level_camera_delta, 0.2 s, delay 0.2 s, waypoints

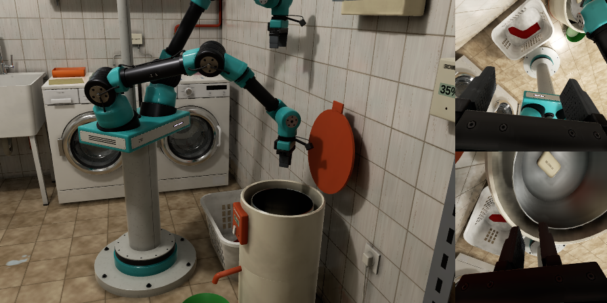R 244 583 1500, 0 100 0, -42 0 -91, 24. L 224 129 1769, 0 100 0, -45 0 -89, 94. Camera 1302, 0 34 94, 100 -1 0

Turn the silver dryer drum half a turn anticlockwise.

R521541512499504500500 L500500500
